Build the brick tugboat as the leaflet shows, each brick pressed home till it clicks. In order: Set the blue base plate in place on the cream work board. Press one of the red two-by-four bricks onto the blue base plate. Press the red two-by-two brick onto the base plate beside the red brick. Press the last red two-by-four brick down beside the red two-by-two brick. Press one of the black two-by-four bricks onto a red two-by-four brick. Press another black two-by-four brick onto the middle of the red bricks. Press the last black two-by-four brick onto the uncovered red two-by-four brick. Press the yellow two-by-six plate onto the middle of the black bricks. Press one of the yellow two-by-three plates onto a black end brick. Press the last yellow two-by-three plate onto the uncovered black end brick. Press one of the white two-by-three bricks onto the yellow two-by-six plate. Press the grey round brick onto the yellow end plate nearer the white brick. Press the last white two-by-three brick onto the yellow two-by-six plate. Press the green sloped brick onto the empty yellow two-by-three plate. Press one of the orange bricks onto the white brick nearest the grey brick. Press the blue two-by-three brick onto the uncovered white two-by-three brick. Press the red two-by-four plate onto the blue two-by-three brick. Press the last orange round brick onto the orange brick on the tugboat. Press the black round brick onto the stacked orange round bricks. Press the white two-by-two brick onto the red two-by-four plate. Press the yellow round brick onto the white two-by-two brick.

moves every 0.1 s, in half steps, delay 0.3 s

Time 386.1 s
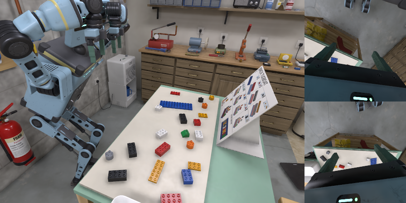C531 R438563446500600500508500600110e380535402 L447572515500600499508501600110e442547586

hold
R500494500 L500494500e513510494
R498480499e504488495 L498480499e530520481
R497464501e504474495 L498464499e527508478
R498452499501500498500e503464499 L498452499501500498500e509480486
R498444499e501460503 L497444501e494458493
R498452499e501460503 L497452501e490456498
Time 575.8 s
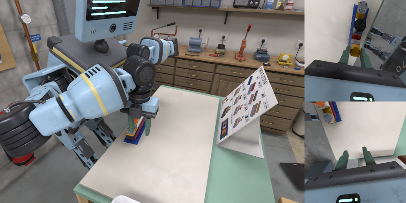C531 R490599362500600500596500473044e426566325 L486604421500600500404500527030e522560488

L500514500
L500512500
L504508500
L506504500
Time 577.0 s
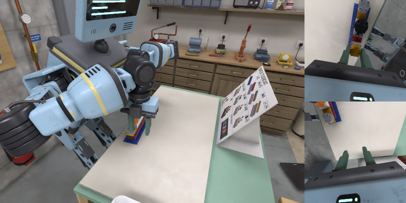C531 R490599362500600500596500473044e426566325 L486609421500600499404500526030e523563488

L500520500
L500510500
L500506500
L500502500502500501514
hold
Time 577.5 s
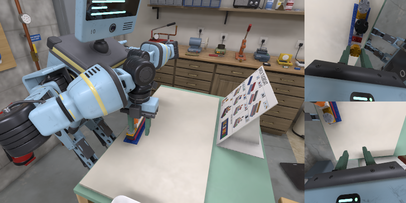C531 R490599362500600500596500473044e426566325 L486609421500600499404500526030e523563488

hold
hold
L500498500
L501486503
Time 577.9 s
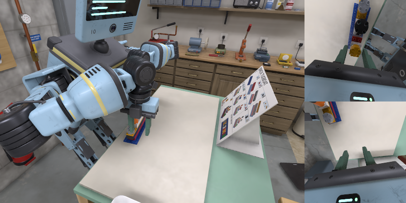C531 R490599362500600500596500473044e426566325 L486609421500600500404500526044e523563488

L504474508
L512468526
L519468547
L530476569
L535486583
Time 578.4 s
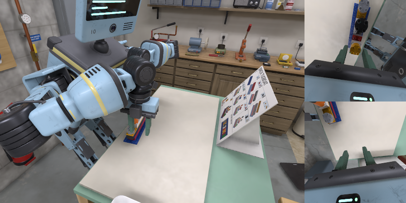C531 R490599361500600500596500473044e426566325 L487606422500600500404500527044e523561490

R500500500 L536490588
L536490588e518502594
L534490585e511498596
L532492580e502490592
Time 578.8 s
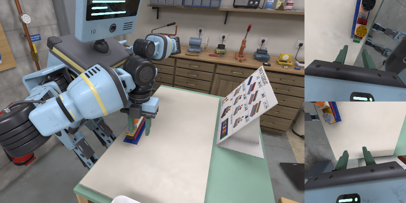C531 R490599362500600500596500473044e426566325 L493601438500600499404500526044e528561507

L526494563e494484573
L517496540e493488547
L508498518
hold
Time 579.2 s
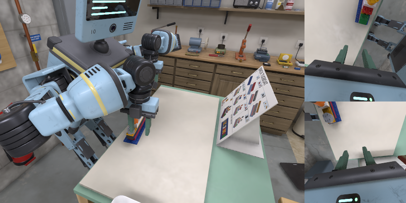C531 R490599362500600500596500473044e426566325 L500599456500600499404500526044e529559527

hold
hold
hold
hold
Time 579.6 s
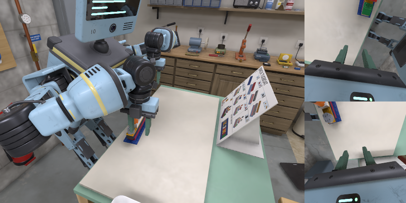C531 R490599361500600500596500473044e426566325 L501599459500600500404500527044e528559530

hold
hold
hold
hold
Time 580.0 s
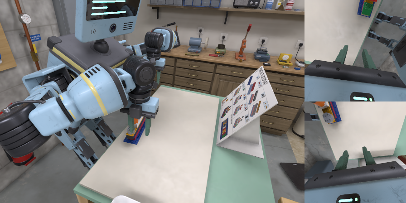C531 R490599362500600500596500473044e426566325 L501599459500600500404500526044e528559529

hold
hold
hold
hold
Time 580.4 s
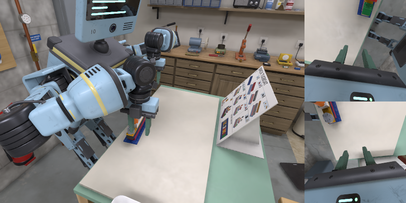C531 R490599361500600500596500473044e426566325 L501599459500600500404500526044e528559529

done
